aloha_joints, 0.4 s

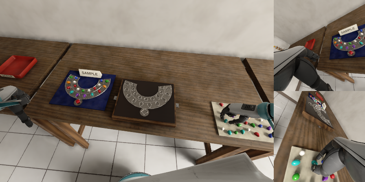R joints -21 35 37 98 76 -76 -64, 291 -480 25, 1 1 -100, 79 61 2, 10, tips 15 29 124, 15 65 126, 6 44 74. L joints 53 70 -57 138 38 -90 81, 412 302 199, 2 1 -100, -94 -34 -2, 96, tips 15 12 123, 21 -106 124, 4 -106 125. Torso joints 365. Base. Head -12 53. Camera 122 -16 593, 59 -13 -80, -21 -98 0
[0.933, 1.216, -0.994, 2.403, 0.672, -1.576, 1.416, 1.00, 0.015, 0.012, 0.123, 0.021, -0.106, 0.124, 0.004, -0.106, 0.125, -0.372, 0.610, 0.640, 1.718, 1.332, -1.321, -1.122, 0.11, 0.015, 0.029, 0.124, 0.015, 0.065, 0.126, 0.006, 0.044, 0.074, 0.365, 0.000, 0.000, 0.000, -0.211, 0.925]

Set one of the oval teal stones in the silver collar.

[0.934, 1.212, -0.994, 2.402, 0.672, -1.579, 1.416, 1.00, 0.015, 0.012, 0.123, 0.021, -0.106, 0.124, 0.004, -0.106, 0.125, -0.362, 0.604, 0.624, 1.691, 1.327, -1.306, -1.144, 0.11, 0.015, 0.029, 0.125, 0.016, 0.065, 0.125, 0.006, 0.043, 0.074, 0.365, 0.000, 0.000, 0.000, -0.211, 0.925]
